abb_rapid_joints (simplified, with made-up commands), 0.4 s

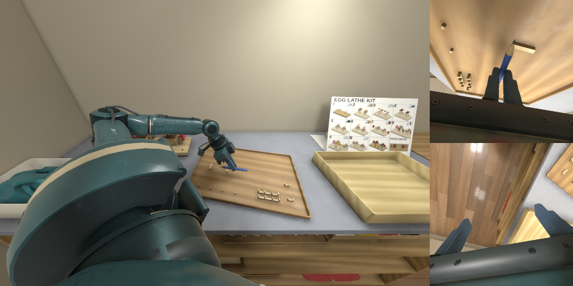R joints 127 21 -105 77 -57 97 -126, 479 -95 334, 0 0 -100, 0 100 0, 110. L joints 105 98 -119 112 100 -52 -36, 390 412 57, 37 -34 -87, 69 73 1, 9. Torso joints 366. Base. Head 57 34. Camera 77 74 492, 45 69 -56, 84 -54 0
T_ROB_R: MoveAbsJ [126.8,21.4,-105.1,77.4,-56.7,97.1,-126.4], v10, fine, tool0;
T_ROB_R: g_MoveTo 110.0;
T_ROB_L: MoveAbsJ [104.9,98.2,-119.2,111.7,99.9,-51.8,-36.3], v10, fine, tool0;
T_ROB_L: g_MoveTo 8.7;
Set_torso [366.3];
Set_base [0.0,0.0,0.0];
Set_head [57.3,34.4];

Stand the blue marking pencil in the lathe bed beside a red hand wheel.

T_ROB_L: MoveAbsJ [105.2,98.5,-118.1,112.0,100.1,-53.2,-36.0], v20, fine, tool0;
T_ROB_L: g_MoveTo 0.0;
Set_base [-0.1,0.1,0.0];
